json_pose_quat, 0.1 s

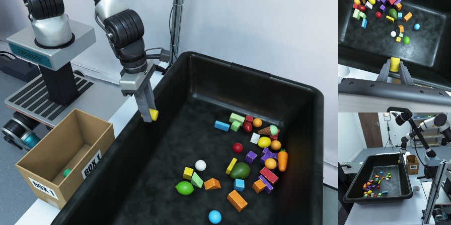R 570 -193 810, 24 3 -97, 15 -99 0, 30. Camera 825 -665 1376, -26 64 -72, 90 43 6
{"arm": {"position": [0.570, -0.193, 0.810], "rotation": [0.007, -0.990, -0.075, -0.120], "gripper": 0.030}}

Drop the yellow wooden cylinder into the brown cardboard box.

{"arm": {"position": [0.509, -0.235, 0.819], "rotation": [0.008, -0.991, -0.077, -0.112], "gripper": 0.020}}
